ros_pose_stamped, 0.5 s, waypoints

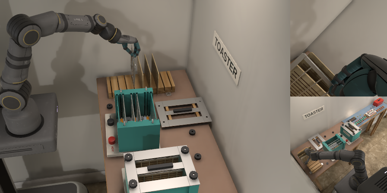R 528 201 190, 20 0 -98, 98 -2 20, 0, tips 13 36 103, 17 44 105, 3 44 105. Base. Camera 367 -1020 1009, 13 75 -65, 99 -17 0
pose: {position: {x: 0.5276, y: 0.2009, z: 0.1900}, orientation: {x: 0.709, y: 0.698, z: 0.071, w: 0.073}}
gripper: {position: 0.0000}
thumb: {thumb_x: 0.0130, thumb_y: 0.0357, thumb_z: 0.1029}
index: {index_x: 0.0174, index_y: 0.0441, index_z: 0.1050}
middle: {middle_x: 0.0031, middle_y: 0.0443, middle_z: 0.1051}
base: {forward: 0.0000, left: 0.0000, turn_left: 0.000}

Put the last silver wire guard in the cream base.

pose: {position: {x: 0.5302, y: 0.1177, z: 0.3017}, orientation: {x: 0.712, y: 0.695, z: 0.071, w: 0.073}}
gripper: {position: 0.0001}
thumb: {thumb_x: 0.0199, thumb_y: 0.0732, thumb_z: 0.0741}
index: {index_x: 0.0154, index_y: 0.0147, index_z: 0.0856}
middle: {middle_x: 0.0049, middle_y: 0.0274, middle_z: 0.0941}
base: {forward: -0.0001, left: 0.0000, turn_left: 0.000}
